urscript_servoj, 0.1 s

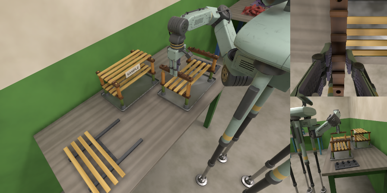R joints 42 110 -58 131 126 -98 88, 475 153 1005, 0 1 -100, 15 -99 -1, 23. Torso joints 616. Base. Camera 1 667 1552, 58 -37 -73, -61 -78 -10
servoj([0.7403, 1.9198, -1.0111, 2.2849, 2.2056, -1.7188, 1.5442])
rq_move(206)
set_torso([0.616])
set_base([0.000, 0.000, 0.0000])

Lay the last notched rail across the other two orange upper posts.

servoj([0.7384, 1.9150, -1.0269, 2.2971, 2.1917, -1.7164, 1.5404])
rq_move(255)
set_base([0.000, 0.000, 0.0001])
